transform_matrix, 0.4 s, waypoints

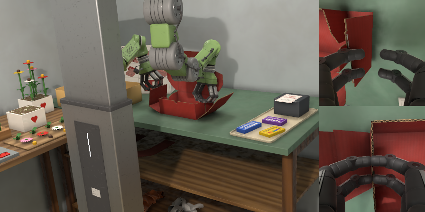R 459 -84 62, -25 5 -97, 5 100 4, 0, tips 18 -6 128, 18 4 128, -18 8 130, -18 -6 130. L 478 233 96, 6 -27 -96, 3 96 -27, 22, tips 18 19 131, 18 -18 130, -18 -19 131, -18 19 130. Base. Camera -1070 -1141 629, 72 63 -29, 63 -77 -9
right matrix: -0.967 0.049 -0.250 0.459 0.037 0.998 0.053 -0.084 0.252 0.042 -0.967 0.062; gripper: 0.000; thumb: 0.018 -0.006 0.128; index: 0.018 0.004 0.128; middle: -0.018 0.008 0.130; ring: -0.018 -0.006 0.130
left matrix: -0.998 0.032 0.057 0.478 0.015 0.962 -0.274 0.233 -0.064 -0.272 -0.960 0.096; gripper: 0.022; thumb: 0.018 0.019 0.131; index: 0.018 -0.018 0.130; middle: -0.018 -0.019 0.131; ring: -0.018 0.019 0.130
base: 0.000 0.000 0.000

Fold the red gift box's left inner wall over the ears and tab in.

right matrix: -0.966 0.053 -0.252 0.458 0.041 0.998 0.052 -0.086 0.254 0.040 -0.966 0.056; thumb: 0.019 0.007 0.119; index: 0.018 -0.016 0.113; middle: -0.018 -0.016 0.112; ring: -0.018 0.017 0.112
left matrix: -0.998 0.031 0.056 0.476 0.013 0.956 -0.294 0.160 -0.063 -0.292 -0.954 0.101; gripper: 0.040; thumb: 0.018 0.025 0.131; index: 0.018 -0.031 0.131; middle: -0.018 -0.025 0.131; ring: -0.018 0.025 0.130
